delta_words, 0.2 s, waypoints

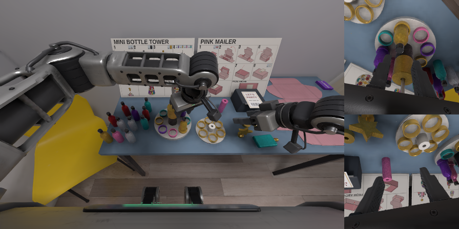R 267 345 251, -28 79 55, -89 0 -45, 61. L 42 341 268, -11 97 23, -90 0 -43, 35. Base. Head 0 53. Camera 489, 0 80 61, 100 0 0

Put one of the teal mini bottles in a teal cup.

R right 0 L left 37 up 5 near 1 cw 2 B500500500
